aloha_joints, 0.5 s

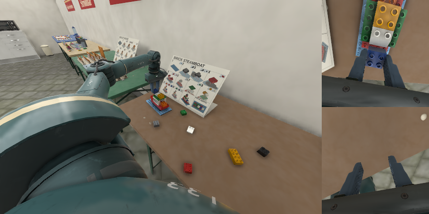R joints 111 89 -112 128 89 -89 -123, 321 -365 883, 0 0 -100, -30 -95 0, 48. L joints 84 67 -81 63 -93 92 77, 483 552 881, -1 -1 -100, -99 13 1, 31. Torso joints 321. Base. Head 47 40. Camera 87 62 1259, 52 56 -64, 74 -68 0
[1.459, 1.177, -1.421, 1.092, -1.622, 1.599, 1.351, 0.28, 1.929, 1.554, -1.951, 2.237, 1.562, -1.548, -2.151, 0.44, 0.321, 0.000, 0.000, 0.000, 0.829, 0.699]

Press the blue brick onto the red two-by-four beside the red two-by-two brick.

[1.387, 1.167, -1.432, 1.078, -1.613, 1.517, 1.346, 0.19, 1.929, 1.554, -1.951, 2.237, 1.562, -1.548, -2.151, 0.44, 0.321, 0.000, 0.000, 0.000, 0.829, 0.699]
